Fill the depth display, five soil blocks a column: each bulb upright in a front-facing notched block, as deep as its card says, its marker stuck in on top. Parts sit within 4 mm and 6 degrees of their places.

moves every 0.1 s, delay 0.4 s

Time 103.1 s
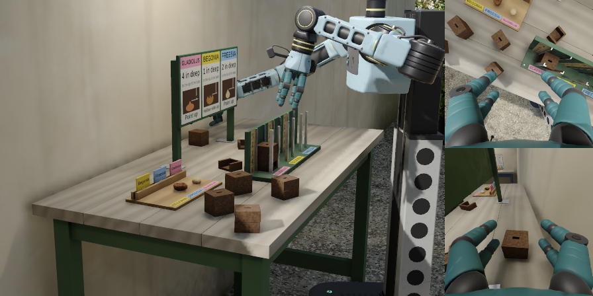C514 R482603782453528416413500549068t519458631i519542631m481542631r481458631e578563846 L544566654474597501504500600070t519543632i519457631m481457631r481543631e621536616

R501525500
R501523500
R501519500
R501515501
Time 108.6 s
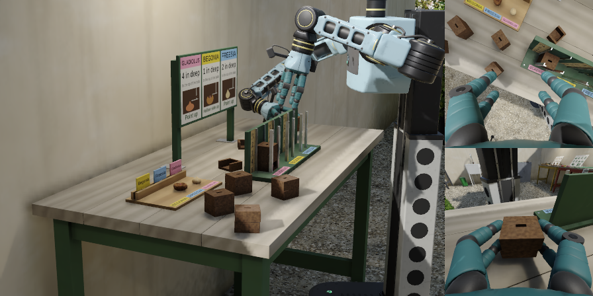C514 R568609794575528440437500422051t519470630i519536632m481533631r481466631e585553857 L544566654475597501504500600070t519543632i519457631m481457631r481543631e621536616

R504517499
R502512500
hold
hold
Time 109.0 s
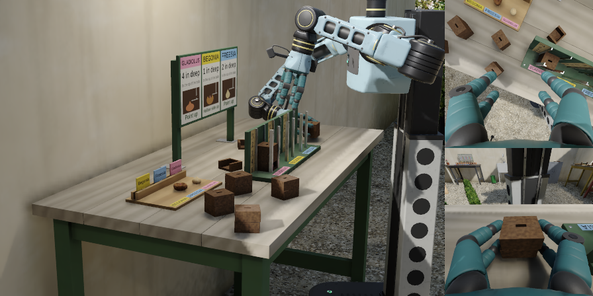C514 R582615791588528461459500409051t519470630i519536632m481533631r481466631e582556854 L544566654474597501504500600070t519543632i519457631m481457631r481543631e621536616

hold
hold
Rt500499501i500496500m500498500r500502500
Rt500499500i500499500m500499500r500501500
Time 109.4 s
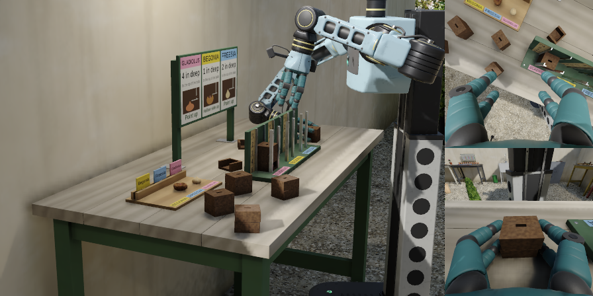C514 R583618791588528462460500408051t519470630i519536632m481533631r481466631e581558852 L544566654474597501504500600070t519543632i519457631m481457631r481543631e621536616

Ri500501500m500501500r500499500
Rt500498500i500503500m500503500r500497500
Rt500496500i500505500m500505500r500495500
Rt500486500i500513500m500512500r500489500
Rt500488500i500508499m500509499r500492499
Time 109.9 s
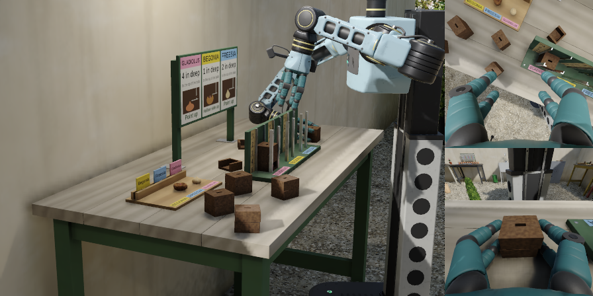C514 R583619791588528462460500408053t519468631i519537632m481534632r481465631e581558852 L544566654474597501504500600070t519543632i519457631m481457631r481543631e621536616

R500500500t500492500i500503499
Rt500498500r500498500
hold
hold
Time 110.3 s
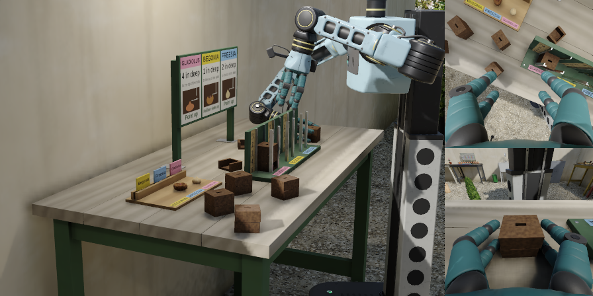C514 R583619791588528462460500408070t519459631i519545632m481542632r481458632e581558852 L544566654474597501504500600070t519543632i519457631m481457631r481543631e621536616

R500494501 L501504497499503499500
R498486502 L501509493498506498500
R495475504 L501519485497513496500
R492466505 L501529477496519494500
R490461506498499502500 L501540467495527492500
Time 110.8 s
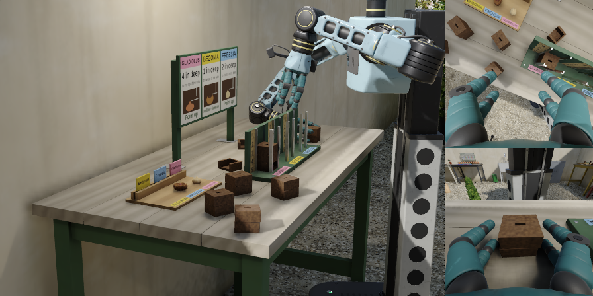C514 R583619791588528462460500408074t519455631i519545631m481545631r481455631e581558852 L544566654474597501504500600070t519543632i519457631m481457631r481543631e621536616

R489460507494498506500 L501549460494533491500
R490467511486494514500 L501553456494537490500
R490475515478490523500 L501554456495537490500e494500500
R491481518473486528500 L502549461496534491500
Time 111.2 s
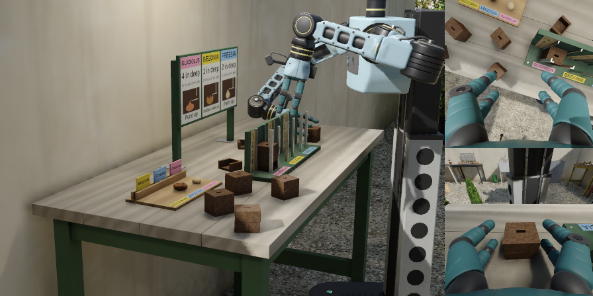C514 R581612792588529462460500408074t519455631i519545631m481545631r481455631e582555854 L544572650479598501517503599070t519543632i519457631m481457631r481543631e622537616

R490483519472484530500 L502541467497528492500
R491484519473482530500 L502529476498521495500
R491484519474480531500 L501520484498514497500
R491484519476478531500 L501514492499507499500
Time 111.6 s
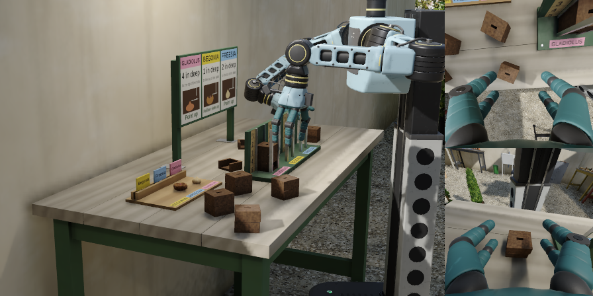C514 R577600795585536462466482408074t519455631i519545631m481545631r481455631e585549859 L544590635491600501556504583070t519543632i519457631m481457631r481543631e623536617

R491484519477476530500 L501513497
R491484518479474529500 L501510500
R491484518480472529500 L500508500
R491485518481471529500 L500505500
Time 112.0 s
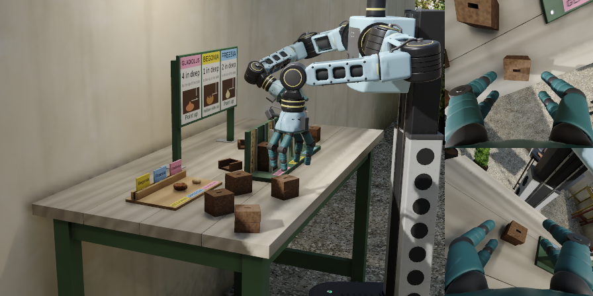C514 R573594802574557464505443418074t519455631i519545631m481545631r481455631e594542865 L544603625500600500578500563070t519543632i519457631m481457631r481543631e619536616

R492485518483470529500 L501503500500500500500
R492485518484469528500
R492484518486467527500
R491485518488466526500 L501499501
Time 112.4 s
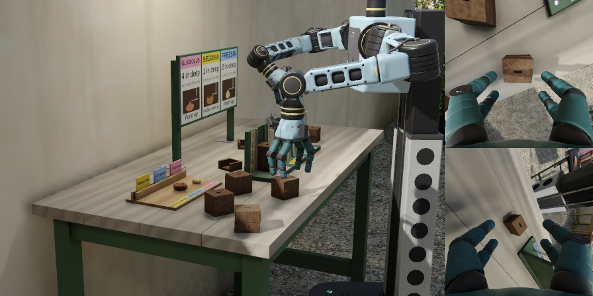C514 R569590808562571468544434439074t519455631i519545631m481545631r481455631e598539867 L544606625500600500579500562070t519543632i519457631m481457631r481543631e619535616

R491485518490465526500
R491485518492464526500
R492485518494463525500
R492485518496462524500
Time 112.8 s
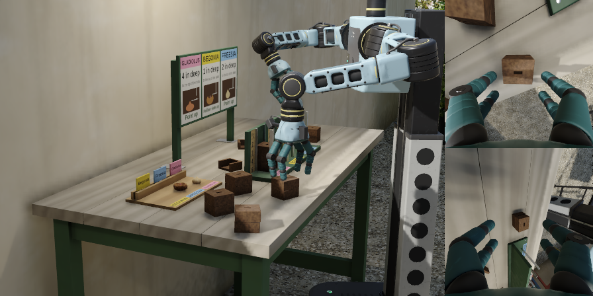C514 R566585814546584473582448476074t519455631i519545631m481545631r481455631e606535870 L544607625500600500579500562070t519543632i519457631m481457631r481543631e618535616

R492485518498462523500
R492485518500461523500
R491485518502461522500
R492485518504460521500e521497501
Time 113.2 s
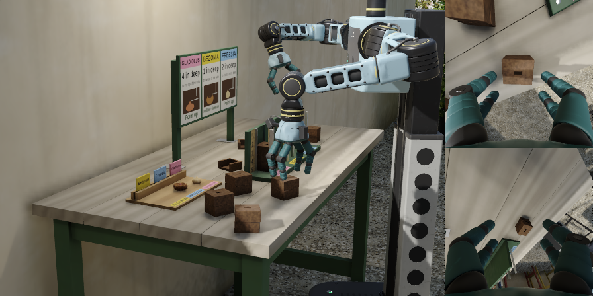C514 R562580821528594480595476519074t519455631i519545631m481545631r481455631e613532871 L544607625500600500579500562070t519543632i519457631m481457631r481543631e618535616

R492485518506460520500e521498500
R492486518508460519500e522500500
R492486518509461518500
R492487516510464517500
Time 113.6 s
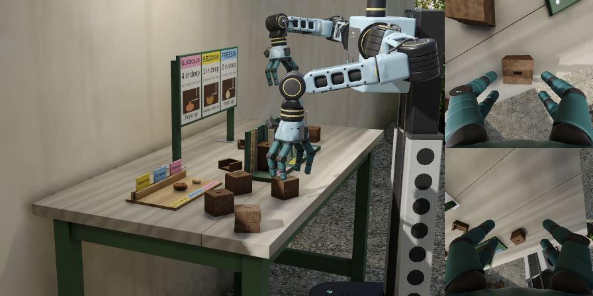C514 R558575827508599487579501561074t519455631i519545631m481545631r481455631e620529871 L544607625500600500579500562070t519543632i519457631m481457631r481543631e618535616

R493488515511468515500
R495491511509476511500
R497494508507484507500
R499497504504491504500
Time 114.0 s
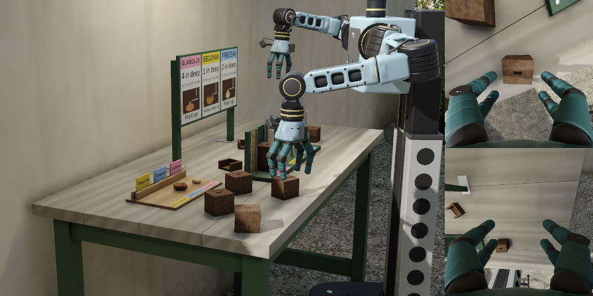C514 R554569835487599496534508594074t519455631i519545631m481545631r481455631e629528871 L544607625500600500579500562070t519543632i519457631m481457631r481543631e618536616

hold
hold
hold
L501504498
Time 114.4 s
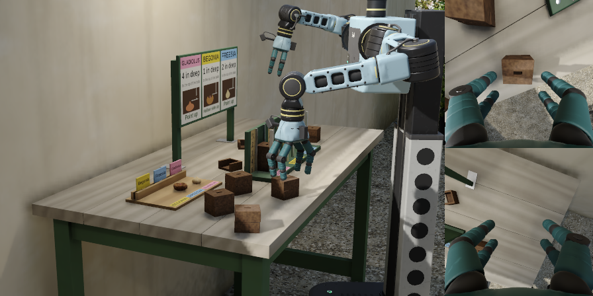C514 R552566838475597501507501600074t519455631i519545631m481545631r481455631e633528870 L544607625500600500579500562070t519543632i519457631m481457631r481543631e618536616

L501508497500501500500
L501512497
L501512498
L501510499
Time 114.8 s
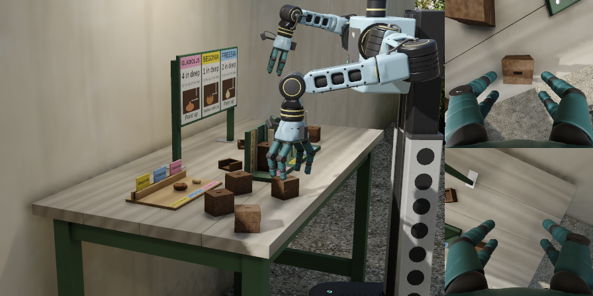C514 R552566839474596501504500600074t519455631i519545631m481545631r481455631e634528870 L544607625500600500579500562070t519543632i519457631m481457631r481543631e618536616

L501508499
L501506500
L501504500
hold
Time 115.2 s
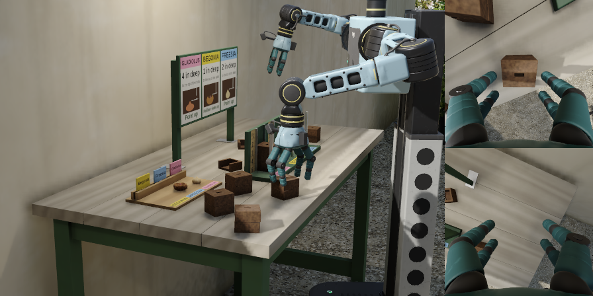C514 R552566839474596501504500600074t519455631i519545631m481545631r481455631e634528870 L544611624500600500579500561070t519543632i519457631m481457631r481543631e617535616

L501501500
hold
hold
hold
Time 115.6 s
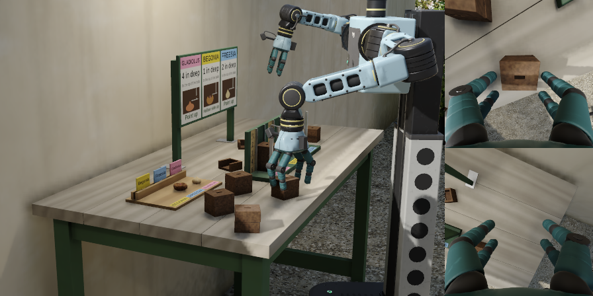C514 R552566839474596501504500600074t519455631i519545631m481545631r481455631e634528870 L544613624500600500579500561070t519543632i519457631m481457631r481543631e617535616

Lt500494500i500509500
Lt500490500i500510500
hold
hold
Lt499497499i500504500
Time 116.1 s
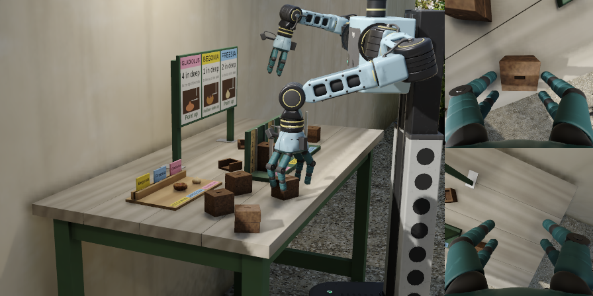C514 R552566839474597501504500600074t519455631i519545631m481545631r481455631e634528870 L544614624500600500579500561067t519542632i519458631m481457631r481543631e616535616

Lt499495498i500506499
Lt499494497i500508499
Lt500493498i500510499
Li500512498
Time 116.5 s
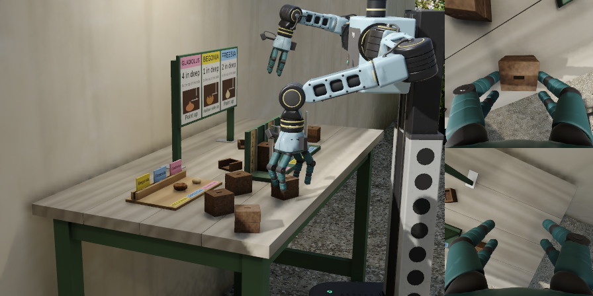C514 R552566839474597501504500600074t519455631i519545631m481545631r481455631e634528870 L544614624500600500579500561054t519535632i519465631m481457631r481543631e616535616

Lt501493500i500513498
hold
hold
L501492500
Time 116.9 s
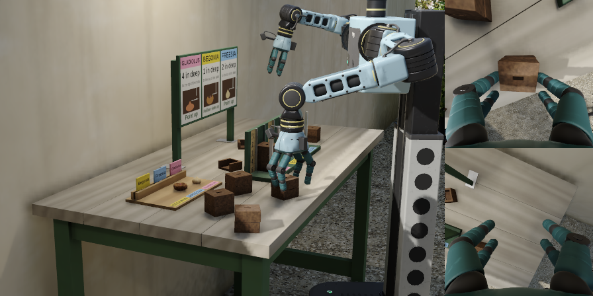C514 R552566839474597501504500600074t519455631i519545631m481545631r481455631e634528870 L544614624500600500579500561052t518533630i519465631m481457631r481543631e616535616

L501484502
L500470510499498500500
L498459522499495500500
L496449538498491500500
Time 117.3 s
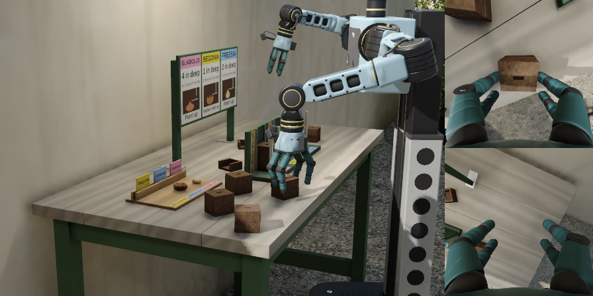C514 R552566839474597501504500600074t519455631i519545631m481545631r481455631e634528870 L544614624500600500579500561052t519533631i519465631m481457631r481543631e616535616

L495444551498487499500
L494445562498485499500
L493450569498483499500
L492460575498481498500
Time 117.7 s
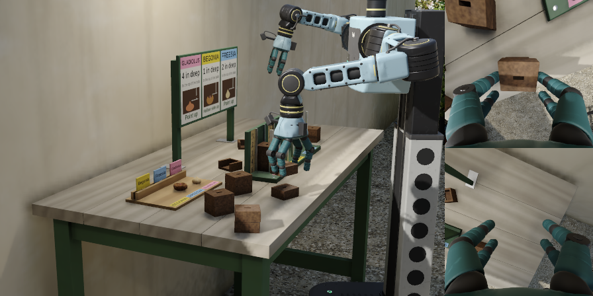C514 R552566838474596501504500600074t519455631i519545631m481545631r481455631e634528870 L544603628500600499577501564052t519533631i519465631m481457631r481543631e618535616

L492470578498481498500e442479511
L492482575498482498500e440477516
L494492566498484499500
L496497550499487499500
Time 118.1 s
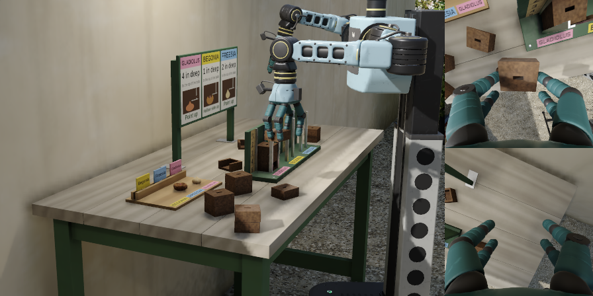C514 R552566839474597502504500600074t519455631i519545631m481545631r481455631e634528870 L541583652501600496562503579052t519533631i519465631m481457631r481543631e607531617

L498500534500491499500
L500505518
L501510507
L501510501
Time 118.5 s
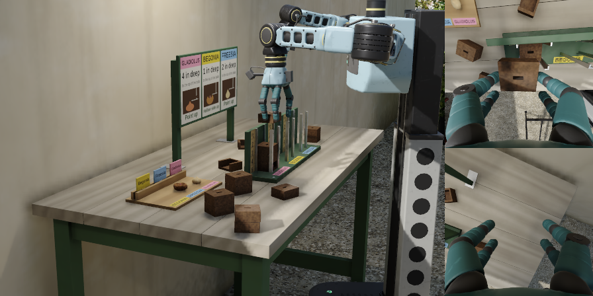C514 R552566839474597501504500600074t519455631i519545631m481545631r481455631e634528870 L538579676504600493545505589052t519533631i519465631m481457631r481543631e588524623

L501508499
L500505499
L501503500
L501501500
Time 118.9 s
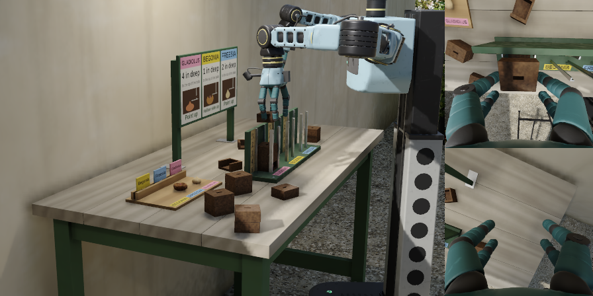C514 R552566839474596501504500600074t519455631i519545631m481545631r481455631e634528870 L538581680505600493542504591052t519533631i519465631m481457631r481543631e584523625

hold
hold
L501502499
L501504498501501500500
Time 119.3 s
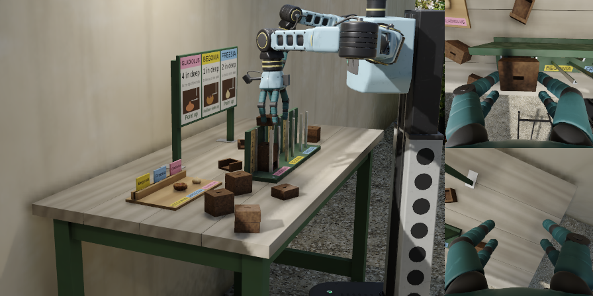C514 R552566839474597501504500600074t519455631i519545631m481545631r481455631e634528870 L538583680505600494542504591052t519533631i519465631m481457631r481543631e584524625

L500506498
L500506499
L500506500502500503500
L501506500502500505500
L502506499503500506500
L503505499502500505500
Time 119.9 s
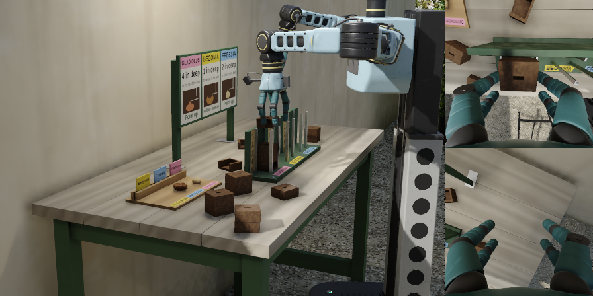C514 R552566839474596501504500600074t519455631i519545631m481545631r481455631e634528870 L538584680505600494542503591052t519533631i519465631m481457631r481543631e584525624

hold
L501502500
hold
L501500500
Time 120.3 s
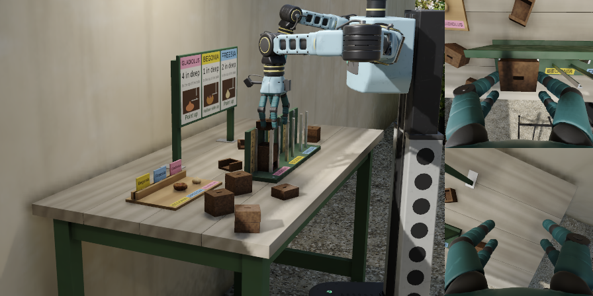C514 R552566839474596501504500600074t519455631i519545631m481545631r481455631e634528870 L538586680500600496542503591052t519533631i519466631m481457631r481543631e586526623

hold
L501500500
L501504500
L501510499
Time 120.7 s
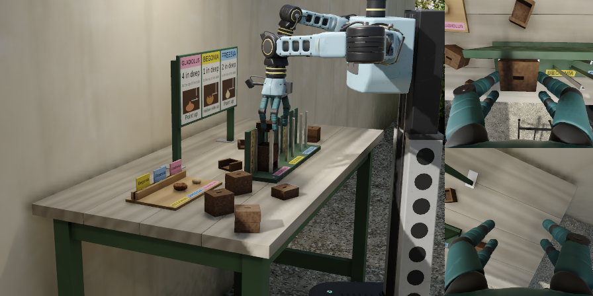C514 R552566839474596501504500600074t519455631i519545631m481545631r481455631e634528870 L538587680498600497542503591052t519533631i519466631m481457631r481543631e587527622

L501516499501501500500
L501519499
L501519500
L501518500
L501514500500500501500
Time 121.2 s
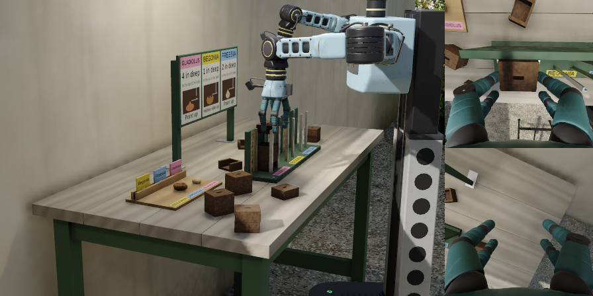C514 R552566839474596501504500600074t519455631i519545631m481545631r481455631e634528870 L538589680498600497542503591052t519533631i519466631m481457631r481543631e587527622

L501509500
L501504500
hold
hold
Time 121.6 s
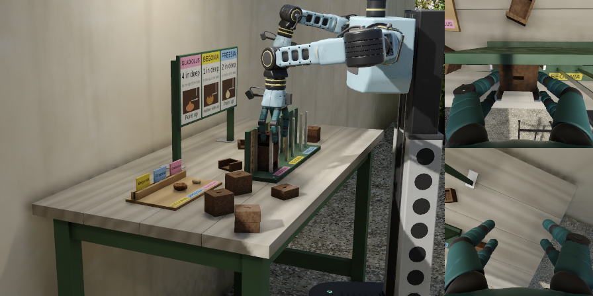C514 R552566839474596501504500600074t519455631i519545631m481545631r481455631e634528870 L538596680499600498543502590052t519533631i519466631m481457631r481543631e587529623

hold
Lt500500501i500501500
L501498500t500501500i500501500
L501494500t500502500i500498500m500498500r500502500
L501487500t500504499i500496500m500495500r500505500
L501474499t500504500i500495500m500496500r500504500
L502463495500501500500t500506500i500494500m500501500r500499500
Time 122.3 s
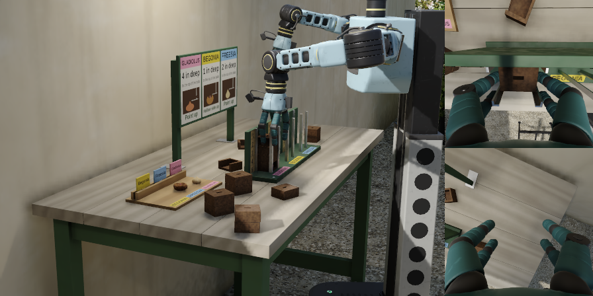C514 R552566839474596501504500600074t519455631i519545631m481545631r481455631e634528870 L538598680498600498543503590052t519533631i519465631m481457631r481543631e587529623

L504461477500506500500t500505500m500503500r500497500
L506468456500511499500t500504500
L508489439500514498500
L509511431500516498500
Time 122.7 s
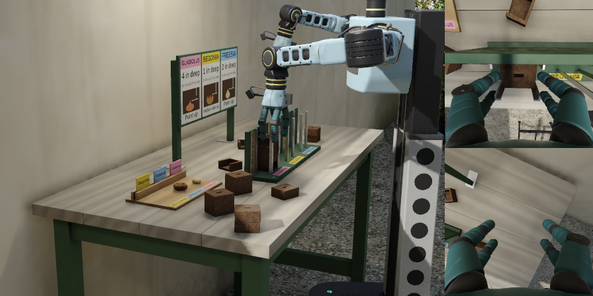C514 R552566839474597501504500600074t519455631i519545631m481545631r481455631e634528870 L538594680498600498543503590060t519537631i519462631m481454632r481546632e587529622

L510531430500516498500
L510540432500516499500
L509545434499516499500e534512499
L509545436499515500500e527510500
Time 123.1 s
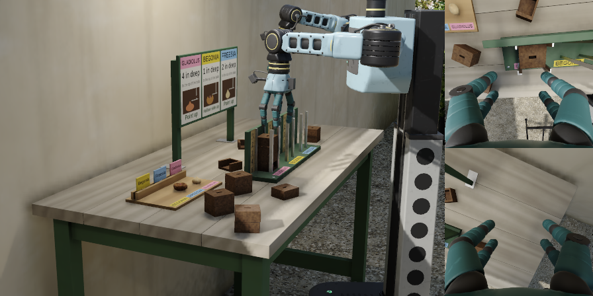C514 R552566839474597501504500600074t519455631i519545631m481545631r481455631e634528870 L539583668498600499552502585069t519542631i519458631m481457632r481543632e598529618

L509541443499514500500e519507500
L508534451499511500500e512505501
L507525464499508500500e506502500
L504517476499505500500e503501500
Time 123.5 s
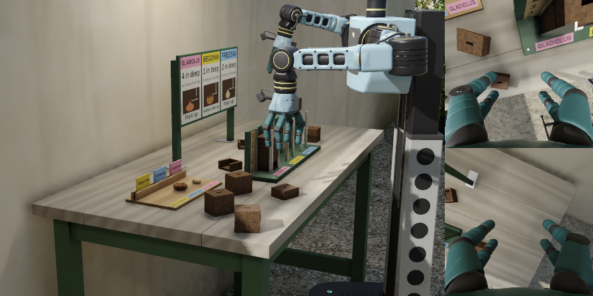C514 R552566839474596501504500600074t519455631i519545631m481545631r481455631e634528870 L542595645499600501567500574069t519543631i519458631m481457632r481543632e613533616

L503513488499503500500
L501512495
L501511499
L501508500
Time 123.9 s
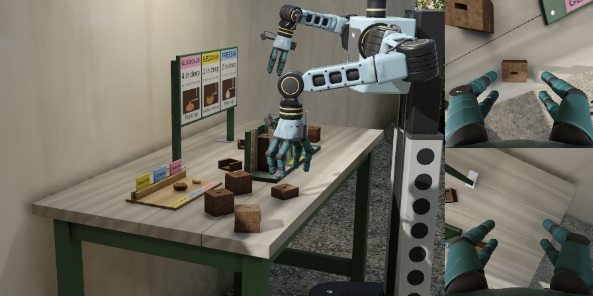C514 R552566838474596501504500600074t519455631i519545631m481545631r481455631e634528870 L544607627500600501577499564069t519543631i519458631m481457632r481543632e618535616

L501505500
hold
L501501500
hold
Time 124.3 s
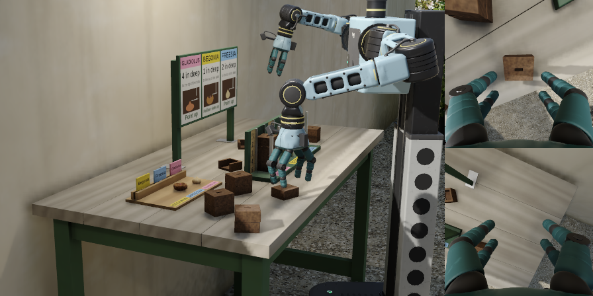C514 R552566839474596501504500600074t519455631i519545631m481545631r481455631e634528870 L544612624500600500579500562069t519543631i519458631m481457632r481543632e617535616

hold
L501504501500499500500
L501509501500498501500
L501512500500497501500
L501511500
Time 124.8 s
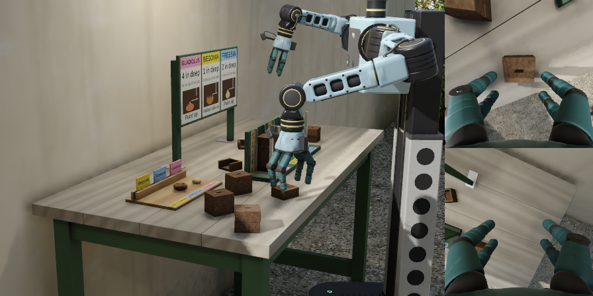C514 R552566839474596501504500600074t519455631i519545631m481545631r481455631e634528870 L544614624500600500579500562069t519543631i519458631m481457632r481543632e617535616

L501510500
L501508500
L501506500
L501503500
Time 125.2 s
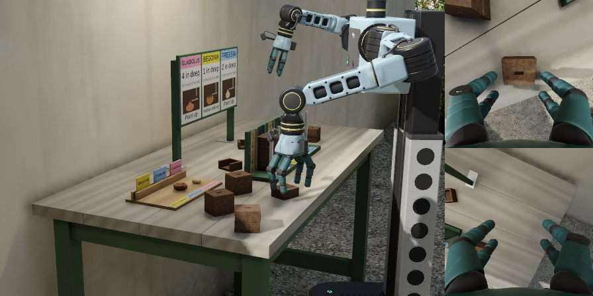C514 R552566839474597501504500600074t519455631i519545631m481545631r481455631e634528870 L544617624500600500577500563069t519543631i519458631m481457632r481543632e616535616

L501502501
hold
hold
hold
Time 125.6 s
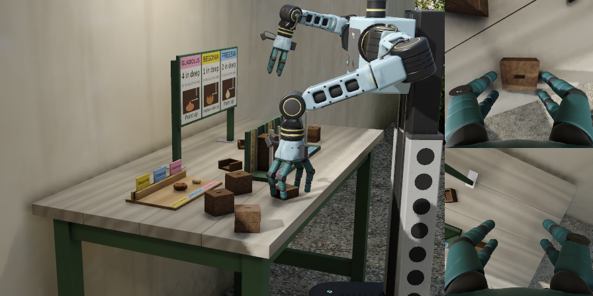C514 R552566839474596501504500600074t519455631i519545631m481545631r481455631e634528870 L544619624500600500577500564069t519543631i519458631m481457632r481543632e615535616

Lt500490501i500508500
Lt500490501i500510500
Lt500492500
hold
Lt499497499i500505500
